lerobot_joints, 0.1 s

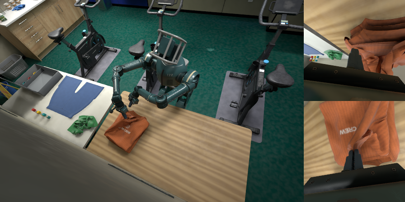R joints 97 28 -94 78 97 -71 -134, 580 -83 992, 20 27 -94, 10 -96 -25, 3. L joints 96 -10 -107 90 -126 69 94, 459 -172 924, 61 -20 -77, 31 95 0, 0. Torso joints 373. Base. Camera 736 542 2079, -33 -42 -85, -64 76 -13
{"right_j1.pos": 97.0, "right_j2.pos": 28.0, "right_j3.pos": -93.7, "right_j4.pos": 78.3, "right_j5.pos": 97.2, "right_j6.pos": -71.3, "right_j7.pos": -134.4, "right_grip.pos": 3, "left_j1.pos": 96.5, "left_j2.pos": -10.2, "left_j3.pos": -107.4, "left_j4.pos": 89.6, "left_j5.pos": -125.6, "left_j6.pos": 69.4, "left_j7.pos": 94.3, "left_grip.pos": 0, "t1.pos": 372.8, "forward.pos": 0.0, "left.pos": 0.0, "turn_left.pos": 0.0}

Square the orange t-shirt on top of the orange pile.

{"right_j1.pos": 99.3, "right_j2.pos": 23.9, "right_j3.pos": -94.7, "right_j4.pos": 75.7, "right_j5.pos": 94.9, "right_j6.pos": -73.5, "right_j7.pos": -132.6, "right_grip.pos": 1, "left_j1.pos": 94.6, "left_j2.pos": -12.3, "left_j3.pos": -107.8, "left_j4.pos": 82.3, "left_j5.pos": -125.3, "left_j6.pos": 66.4, "left_j7.pos": 90.4, "left_grip.pos": 0, "t1.pos": 372.8, "forward.pos": -0.1, "left.pos": 0.1, "turn_left.pos": 0.0}
